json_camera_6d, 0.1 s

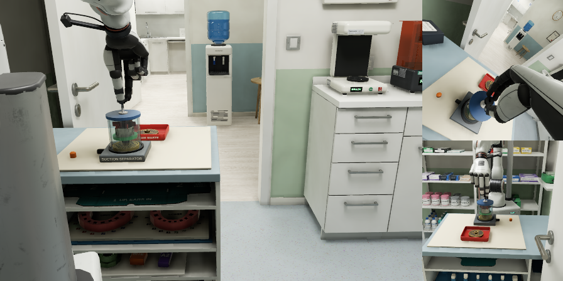R -255 -131 1035, 1 95 31, -4 -31 95, 20, tips 21 44 176, 34 86 178, 9 84 178, -15 61 79, -31 60 72. Base. Camera 397, -1 -95 -32
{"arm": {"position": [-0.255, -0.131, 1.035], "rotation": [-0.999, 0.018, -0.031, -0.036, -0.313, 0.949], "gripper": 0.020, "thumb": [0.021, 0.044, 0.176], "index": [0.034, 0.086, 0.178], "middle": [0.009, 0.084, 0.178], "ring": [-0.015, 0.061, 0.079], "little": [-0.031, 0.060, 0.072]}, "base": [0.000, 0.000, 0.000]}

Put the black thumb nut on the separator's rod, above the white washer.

{"arm": {"position": [-0.256, -0.127, 1.037], "rotation": [-0.999, 0.019, -0.031, -0.036, -0.314, 0.949], "gripper": 0.005, "thumb": [0.021, 0.055, 0.173], "index": [0.032, 0.081, 0.176], "middle": [0.008, 0.079, 0.176], "ring": [-0.014, 0.060, 0.079], "little": [-0.031, 0.059, 0.073]}, "base": [0.000, 0.000, 0.000]}
